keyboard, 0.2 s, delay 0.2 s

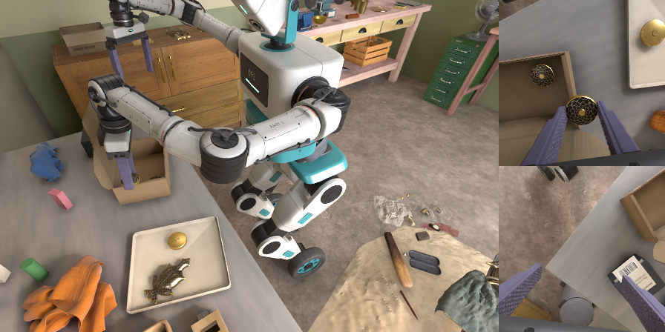R -423 394 947, -5 100 -3, -46 -5 -89, 128. L -338 509 514, -13 99 -4, 27 0 -96, 50. Base. Camera 1374, -1 67 74, 100 1 0

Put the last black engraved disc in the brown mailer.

L> a12 f19 w26 x4
